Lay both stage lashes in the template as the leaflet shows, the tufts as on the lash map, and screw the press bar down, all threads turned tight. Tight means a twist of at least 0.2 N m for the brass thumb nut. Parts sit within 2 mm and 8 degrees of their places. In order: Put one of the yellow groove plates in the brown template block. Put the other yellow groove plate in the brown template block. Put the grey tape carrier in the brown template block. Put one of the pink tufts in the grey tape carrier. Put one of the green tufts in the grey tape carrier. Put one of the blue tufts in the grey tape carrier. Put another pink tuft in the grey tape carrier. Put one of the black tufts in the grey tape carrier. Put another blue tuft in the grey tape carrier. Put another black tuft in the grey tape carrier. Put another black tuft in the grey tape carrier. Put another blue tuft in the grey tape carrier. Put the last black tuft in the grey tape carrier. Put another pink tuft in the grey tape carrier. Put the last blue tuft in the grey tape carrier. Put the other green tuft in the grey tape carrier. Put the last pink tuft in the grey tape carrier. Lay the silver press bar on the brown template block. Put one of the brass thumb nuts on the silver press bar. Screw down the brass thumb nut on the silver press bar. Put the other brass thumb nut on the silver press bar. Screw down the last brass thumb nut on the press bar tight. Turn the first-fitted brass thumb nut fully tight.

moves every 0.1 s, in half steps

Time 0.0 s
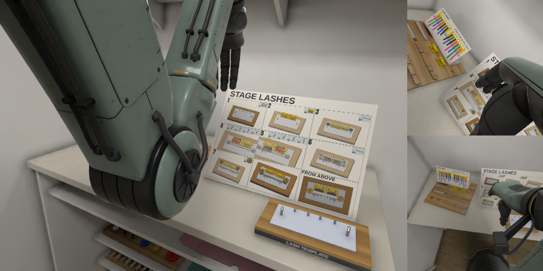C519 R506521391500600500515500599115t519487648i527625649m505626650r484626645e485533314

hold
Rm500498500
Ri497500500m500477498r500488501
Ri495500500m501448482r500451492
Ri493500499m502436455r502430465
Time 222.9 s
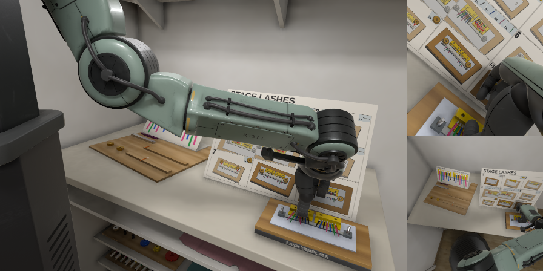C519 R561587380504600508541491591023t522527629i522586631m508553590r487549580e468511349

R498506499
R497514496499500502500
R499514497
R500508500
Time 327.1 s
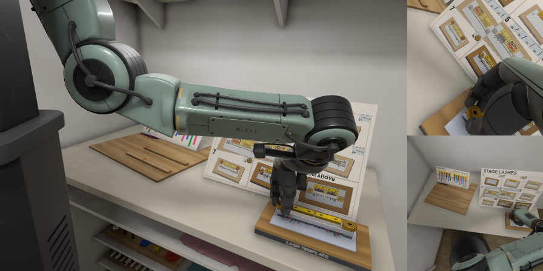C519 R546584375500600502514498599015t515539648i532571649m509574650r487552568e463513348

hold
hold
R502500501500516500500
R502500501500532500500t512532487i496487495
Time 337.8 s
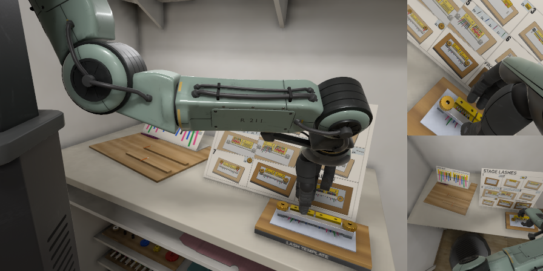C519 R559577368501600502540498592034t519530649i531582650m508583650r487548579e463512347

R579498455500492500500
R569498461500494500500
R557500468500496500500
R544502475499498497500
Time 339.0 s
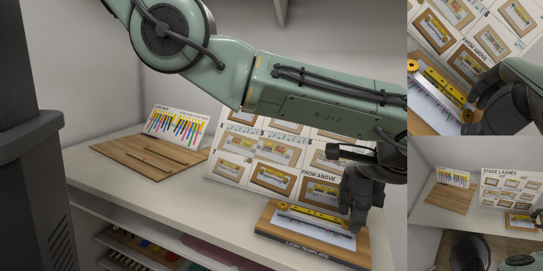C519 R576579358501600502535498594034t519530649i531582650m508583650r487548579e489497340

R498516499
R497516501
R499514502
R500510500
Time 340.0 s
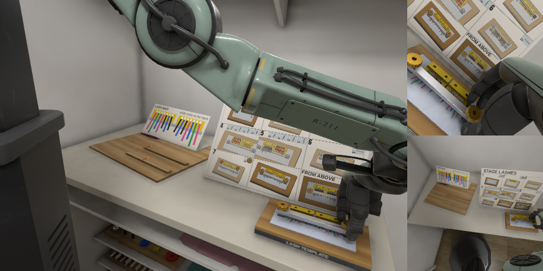C519 R576584358501600502535498594034t519530649i531582650m508583650r487548579e491495340

Rt500506500i500495500m500495500
Rt500506500i500495500m500495500
Rt500505500i500495500m500495500
Rt500505500i500495500m500495500
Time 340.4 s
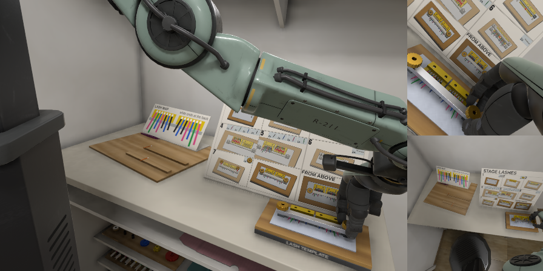C519 R576584358501600502535498594022t519536649i531577650m508577650r487548579e491495340

Rt500501500i500495500m500495500
Ri500495500m500500499
Rt501514496i499495498m500494497r500501499
Rt503527491i498490496m499489495r500500497
Rt503529489i498489495m499488495r500500496
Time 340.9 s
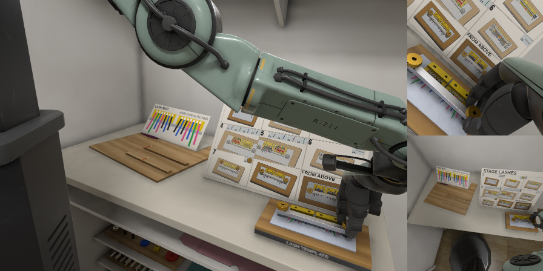C519 R576584358501600502535498594016t519538649i531573650m508574649r487549578e491495340

Rt503525491i498490496m499489496
Rr500500497
Ri498489497r500500497
Rt503525491i498488496m500488495r500500497
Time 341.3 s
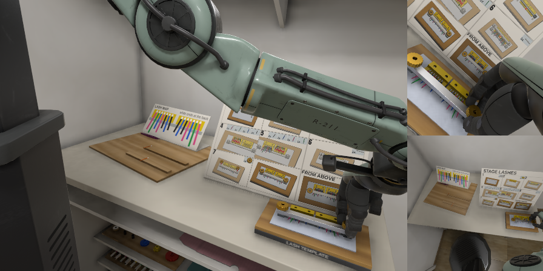C519 R576584358501600502535498594015t519539649i531573649m507574650r487548574e491495340

Rt503529489i497487495m500486494r500501497
Rt504533486i497485494m500484493r500501497
Rt503531488i497486495m500486494r500501497
Rt503532487m500485493r500501497
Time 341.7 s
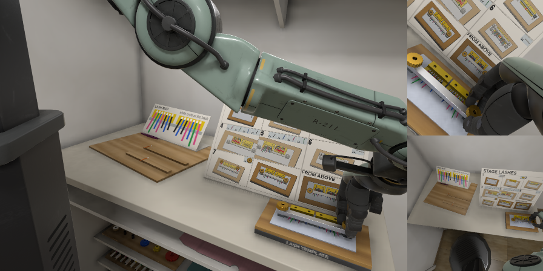C519 R576584358501600502535498594015t519539649i531573649m508574649r487549570e491495340

Rt504533486i497485495m499484493
Rr500502499
Rr500502499
hold
hold
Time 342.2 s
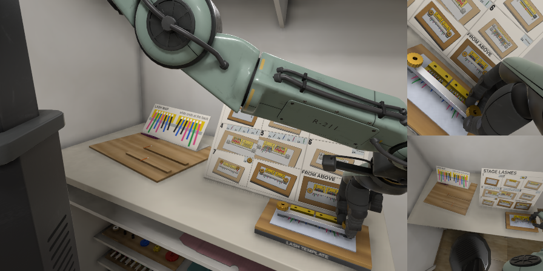C519 R576584358501600502535498594015t519540648i531573650m507574649r487552567e491495340

R502500501500514500500
R502500501500532500500
R499500502498546499500
R499500502498556499500
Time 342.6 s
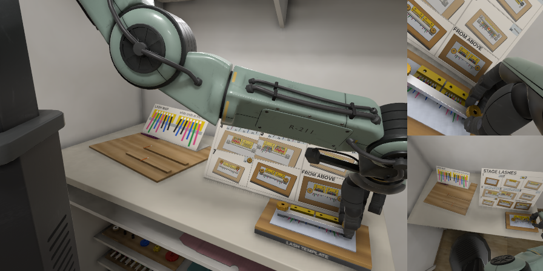C519 R576584358501600501558499581015t517540648i531572650m507575650r487552567e482502342

R502500501500552500500
R502500501500540500500
R503498499501524498500
hold
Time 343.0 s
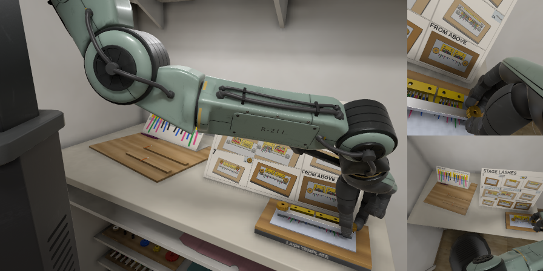C519 R576584358501600502576498565015t515540648i531572649m507575650r487552567e472508345

hold
R501500498498516499500t510533487
R501500498498532499500
R501500498500542500500
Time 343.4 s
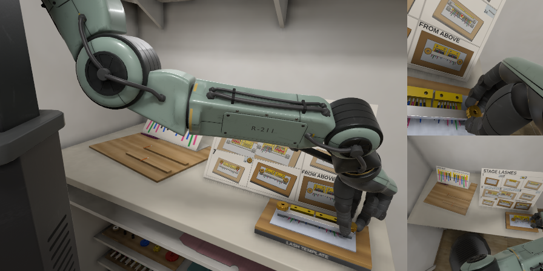C519 R576584358502600501586498552015t516540648i531572649m507575650r487552567e469510346

R501500498500550500500
R501500498498550499500
R501500498498542499500
R501500498500530500500t513533487i496485494m500483492
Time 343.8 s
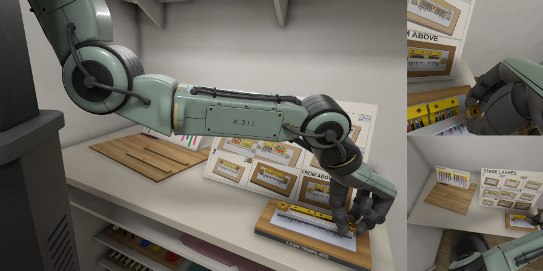C519 R576584359502600501598498521013t513541648i532572649m507575650r487552567e462513350

hold
hold
Rt515533487
hold
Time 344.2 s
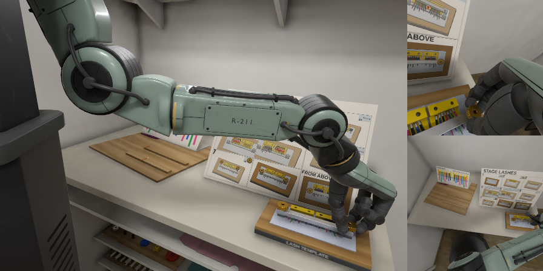C519 R576584359502600501598498518014t514540648i531572649m508575650r487552567e461513350

R500500500500500500500
Rt516533486
hold
hold
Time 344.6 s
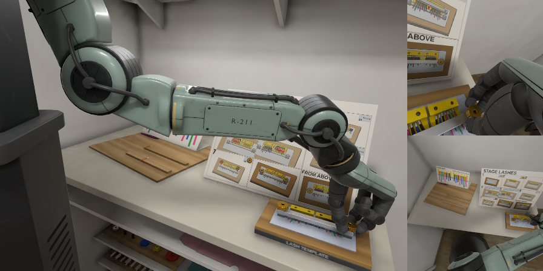C519 R576584359502600501598498519014t515540648i531572649m508575650r487552567e461513350

R500500500500500500500
Rt516533486i496484494
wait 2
Rt513526491i497488495m500487494
Rt504509498i499496499m500495499
Rt499500500i500501500m499500500
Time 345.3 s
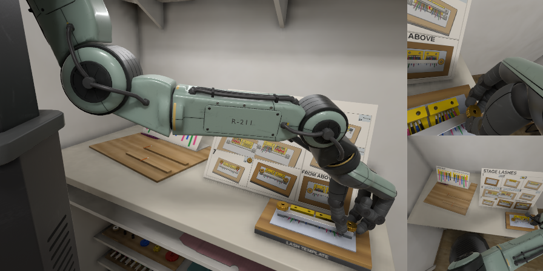C519 R576584359502600501598497519015t516539648i531573650m508575650r487552567e461513350

Rt500499500m500501500
Ri500501500
Rt501500500m501501500
Rt501498500i500503500m500503500
Rt503493500i499507500m500507500r500498503
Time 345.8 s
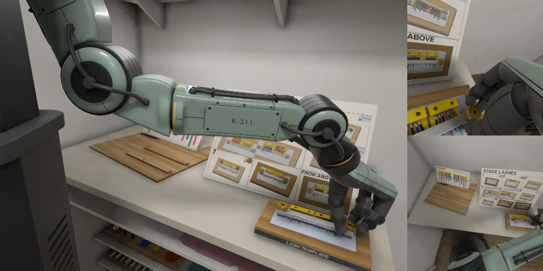C519 R576584359502600501598497519022t515536649i532576650m508578650r487552567e461513350

Rt505490499i499510499m500510499r500497507
Rt504494500i499506500m500505500r500497508
Rt502498500i500502500m501500500r500499507
Rm500497500r500500505
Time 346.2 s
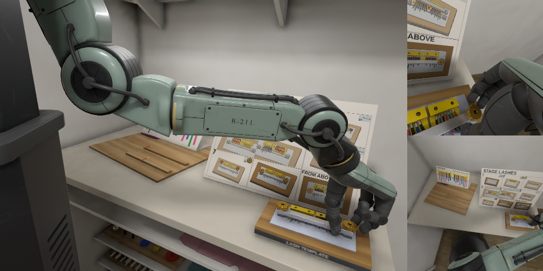C519 R576584359502600501598498519036t519529648i531583650m508584650r487549577e461513350

Rr500500504
Rm500499500
hold
hold
R501498498499482502500
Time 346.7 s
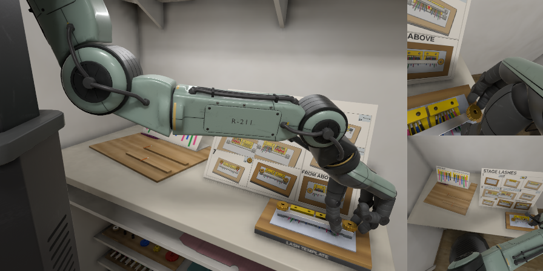C519 R576584359502600501598498519035t519529648i531583650m508583650r487548580e461513350

R503498499499460502500
R504496497500450500500
R502498496500446500500
R501498498500444500500
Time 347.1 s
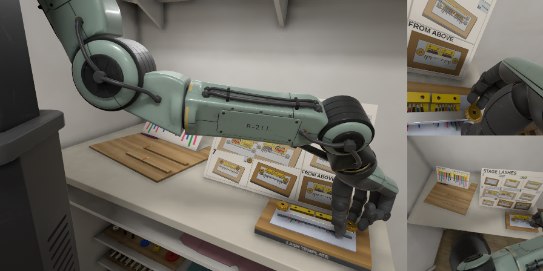C519 R576584358501600500586499552035t519529648i531583650m508583650r487548580e468510347

R500500500502442501500
R502500501502438501500
R503498499500442500500
R501498498500448500500
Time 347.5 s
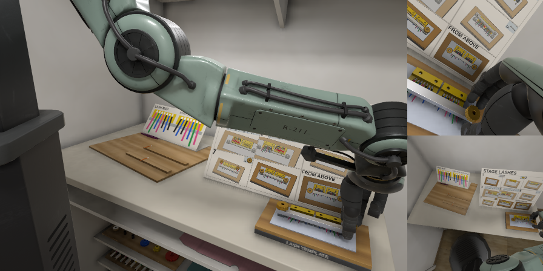C519 R576584358502600501554498584035t519529648i531583650m508583650r487548580e482502342

R501500498502454501500
R501498498502472501500
hold
hold
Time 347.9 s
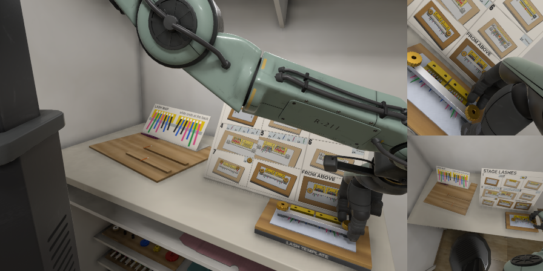C519 R577584358501600502534498594035t519529648i531583650m508583650r487548580e492495340

R499498502
hold
hold
Rt501503500i500497500m500497500
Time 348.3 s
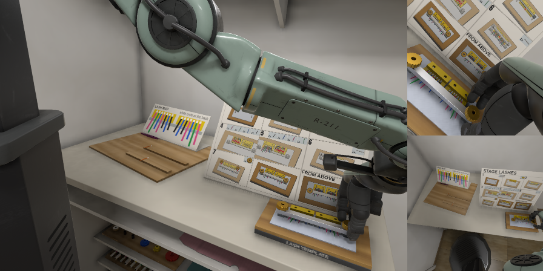C519 R576584358501600502535498594035t519529648i531583650m508583650r487548580e492495340

Rt501504500i500496500m500495500
Ri500496500m500495500
Rt500503500i500496500m500495500
Rt500503500i500496500m500495500
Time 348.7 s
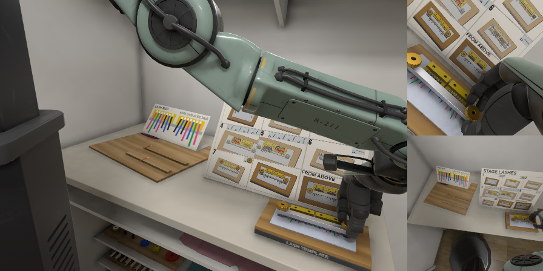C519 R576584358501600502535498594025t520533648i531578650m508577650r487548580e492495340

Rt500503500i500496500m500495500
Rt500503500i500496500m500495500
Rt499500500i500496500m500500499
Rt500504499i499498499m500497498
Rt501517495i498493497m499491496r500500497
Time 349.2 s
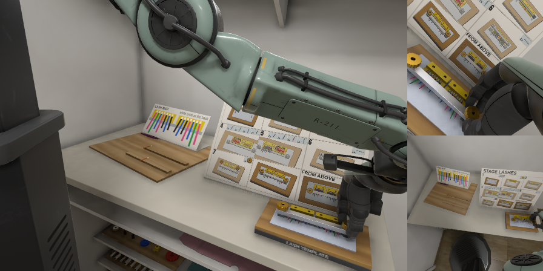C519 R577584358501600502535498594020t520535648i531574650m508574650r487548580e492495340

Rt502524492i498490496m499488495r500500496
Rt502522493
Rr500500497
Rr500500497
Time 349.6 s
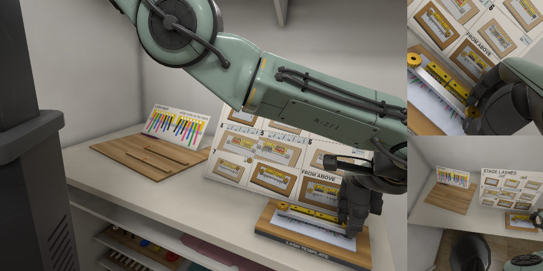C519 R576584358501600502535498594016t520538648i530573649m508572649r487549575e492495340

Rr500500497
Rm500489496r500501497
Rr500501497
hold
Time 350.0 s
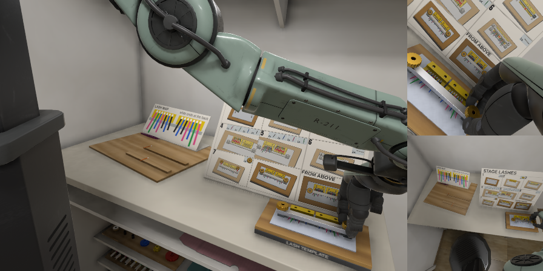C519 R577584358501600502535498594016t520538648i530573649m508572650r487549571e492495340

Rr500501497
hold
hold
Rr500502498
hold
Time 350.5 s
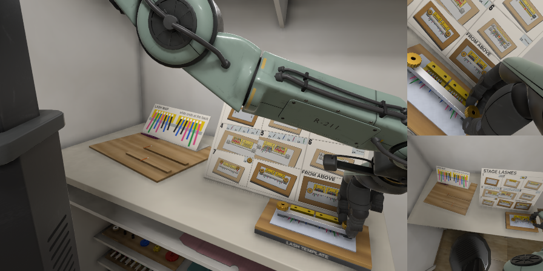C519 R577584358501600502535498594016t520538648i530573649m508572650r487552567e492495340

hold
R498498499500510500500
R498500499500522500500
R498500499500536500500
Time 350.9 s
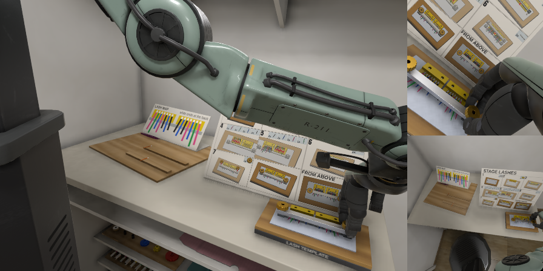C519 R576584358501600502546498589016t519538648i531573649m508573650r487552567e488498341

R500498500500544500500t502522493i498490497m499488495
R500500500500538500500t504526491i498489496m499486493
R500500500500528500500t507529489i498488496m499483492
R501500498498516499500t509530489i498488496
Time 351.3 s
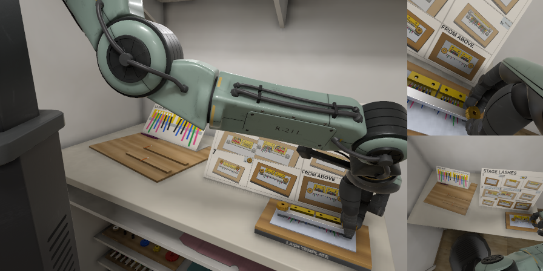C519 R576584358501600502566498575015t515538647i531571649m509574650r487552567e478505343

Rm498482492
hold
Rt511530488
hold
hold
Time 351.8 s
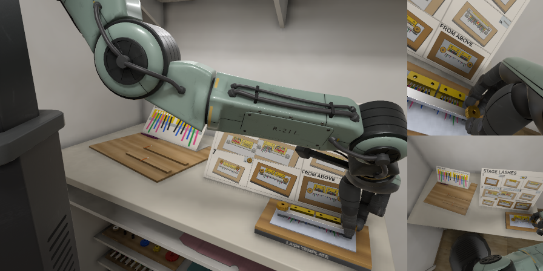C519 R576584358501600501567498574014t516539647i531572649m506572650r487552567e476506344

R500500500500512500500i497486495
R501500503500526500500
R501500503500530500500
R499500502500528500500t512529489
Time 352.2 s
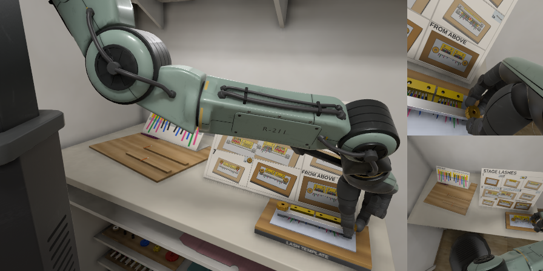C519 R576584358501600501577498564013t514539647i532572649m506572650r487552567e472508345

hold
R500500500500506500500t514529488
hold
Rt515530488
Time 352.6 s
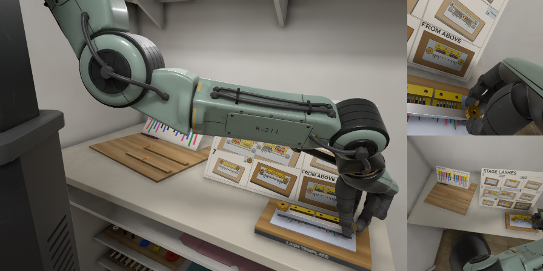C519 R576584358502600502581498558013t514539647i532572649m506572650r487552567e470509346

R500500500500504500500
R500500500500514500500
R499500502498524499500t516530488i496486494
R499500502498530499500
